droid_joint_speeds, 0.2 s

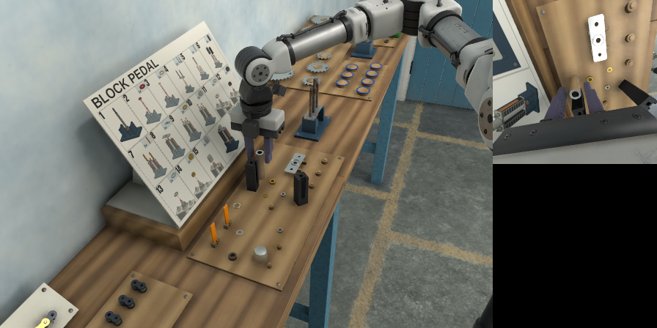R joints 62 98 -98 110 94 -80 136, 708 -67 68, 1 -1 -100, -100 -2 -1, 34. Torso joints 687. Camera 354 624 643, 39 -69 -61, -89 -45 -7

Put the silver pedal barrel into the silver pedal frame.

[0.00, 0.00, 0.00, 0.00, 0.00, 0.00, 0.00, 0.74, 0.000]
